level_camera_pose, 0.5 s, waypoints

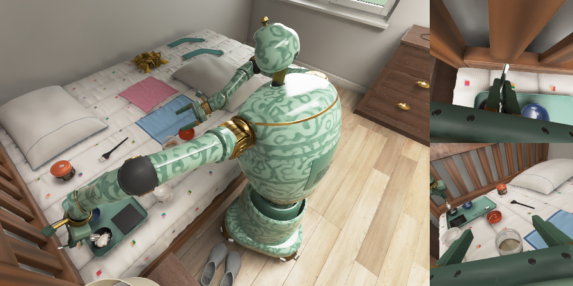R -149 712 744, -90 32 -31, -32 0 95, 110. L -476 791 209, -41 84 -35, -64 1 77, 7. Base. Camera 923, 2 76 65, 100 -2 0
R463678436410532469468500595110 L381698302459584465436501577007 B500500500

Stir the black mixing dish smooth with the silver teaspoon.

R463678436410531470468500595110 L379698302474594478437500578000 B500500499
